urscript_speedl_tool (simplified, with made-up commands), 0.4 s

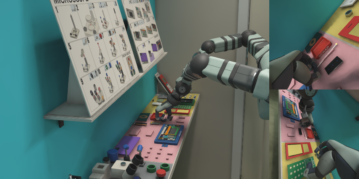R 227 506 1572, 0 100 -1, -95 -1 -31, 22, tips 13 15 91, 14 63 92, 5 36 62, -8 34 55. L 107 587 1412, 0 100 -1, 97 0 -24, 0, tips 14 -33 91, 16 -44 92, 5 -37 62, -8 -34 55. Base. Camera 591, -1 28 96, 100 5 0

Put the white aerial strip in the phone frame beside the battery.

right: speedl(in_tool([0.000, 0.000, 0.000, 0.00, 0.00, 0.00]), a=5)
right: rq_move(187)
right: set_thumb([0.000, 0.000, 0.000])
right: set_index([0.000, 0.000, 0.000])
right: set_middle([0.000, 0.000, 0.000])
right: set_ring([0.000, 0.000, 0.000])
left: speedl(in_tool([0.001, -0.002, -0.005, 0.00, 0.00, 0.00]), a=5)
left: rq_move(254)
left: set_thumb([0.002, -0.009, -0.005])
left: set_index([0.002, 0.006, -0.006])
left: set_middle([0.001, 0.000, -0.010])
left: set_ring([0.000, 0.001, -0.006])
set_base([0.000, 0.000, 0.000])
